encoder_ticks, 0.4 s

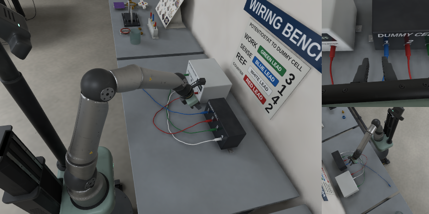R joints -40 18 -12 102 -23 28 42, 594 252 88, 60 5 -80, 8 -100 0, 27. Torso joints 365. Base. Camera 222 -343 796, 19 64 -74, 97 -22 7
1596,2258,1909,3207,1785,2366,2531,27,365,0,0,2048

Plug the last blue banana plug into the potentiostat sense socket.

1556,2202,1996,3250,1798,2346,2442,27,365,0,0,2048
